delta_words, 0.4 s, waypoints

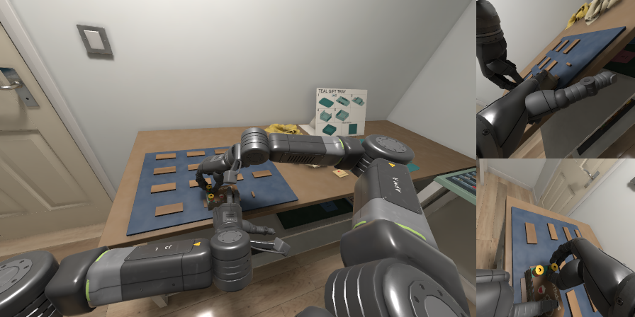R -52 399 348, -6 100 2, -94 -6 34, 16, tips 20 32 123, 23 61 124, 6 65 125, -10 43 56, -22 41 51. L 28 464 256, -1 97 23, 5 23 -97, 96, tips 120 -16 56, 29 -148 91, 6 -160 94, -9 -30 77, -19 -32 72. Base. Head -38 30. Camera 470, 6 61 79, 99 -10 0

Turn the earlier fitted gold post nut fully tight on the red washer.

R left 1 up 1 away 2 ccw 31 tipleft 1 close 1t500500501i500499500m500499500r500500500l501499501 L down 4 near 1 tipnear 1t500500500i496500500m497503505r500500501l502500501 B500500500
